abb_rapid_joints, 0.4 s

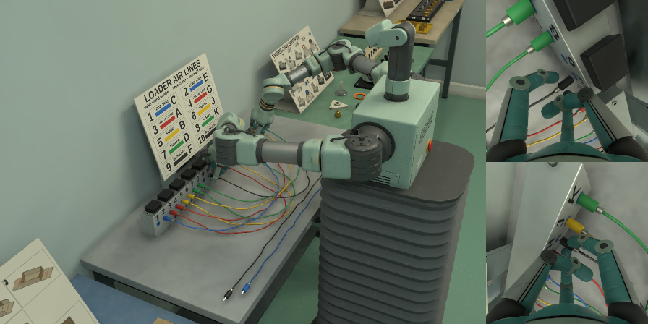R joints 92 40 -113 87 -126 64 42, 636 -271 55, 39 -2 -92, -92 4 -39, 19, tips 0 29 101, 11 3 143, -11 5 143. L joints 86 13 -104 77 -134 78 50, 638 40 52, 37 0 -93, 93 1 37, 34, tips 0 -28 102, 21 -11 143, -20 -10 143. Torso joints 396. Base. Camera -312 1406 1160, 43 -72 -54, -87 -49 -5
T_ROB_R: MoveAbsJ [91.5,40.1,-112.7,86.7,-125.9,63.9,41.5], vmax, fine, tool0;
T_ROB_R: g_MoveTo 18.8;
T_ROB_R: Set_thumb [0.0,28.6,100.9];
T_ROB_R: Set_index [11.4,3.3,143.0];
T_ROB_R: Set_middle [-10.7,4.8,142.9];
T_ROB_L: MoveAbsJ [86.2,12.8,-104.2,76.7,-134.4,78.3,50.3], vmax, fine, tool0;
T_ROB_L: g_MoveTo 33.5;
T_ROB_L: Set_thumb [0.0,-28.4,102.4];
T_ROB_L: Set_index [20.5,-10.7,143.3];
T_ROB_L: Set_middle [-20.4,-10.1,143.2];
Set_torso [396.1];
Set_base [0.0,0.0,0.0];

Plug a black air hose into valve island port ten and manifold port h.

T_ROB_R: MoveAbsJ [91.5,40.1,-112.7,86.6,-125.9,63.8,41.5], vmax, fine, tool0;
T_ROB_R: g_MoveTo 3.9;
T_ROB_R: Set_thumb [0.0,28.5,101.0];
T_ROB_R: Set_index [-2.9,0.1,135.6];
T_ROB_R: Set_middle [2.8,1.3,135.3];
T_ROB_L: g_MoveTo 28.7;
T_ROB_L: Set_thumb [0.0,-28.3,102.6];
T_ROB_L: Set_index [17.8,-9.9,145.8];
T_ROB_L: Set_middle [-17.2,-9.5,146.4];
Set_base [-0.1,0.0,0.0];
